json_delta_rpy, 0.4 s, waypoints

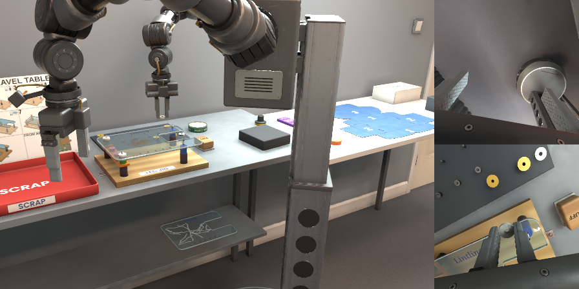R 409 -235 979, 0 0 -100, -91 -42 0, 21. L 396 494 1102, 0 0 -100, 0 -100 0, 110. Base. Camera -4 1234 1453, 13 -92 -36, -99 -15 2

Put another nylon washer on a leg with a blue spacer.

{"right": {"position": {"x": -41.4, "y": 19.7, "z": 13.5}, "rotation": {"roll": -0.2, "pitch": 0.5, "yaw": 15.5}, "grip": 0.15}, "left": {"position": {"x": 0.1, "y": 0.3, "z": -0.3}}, "base": {"forward": -0.1, "left": 0.0, "turn_left": 0.0}}
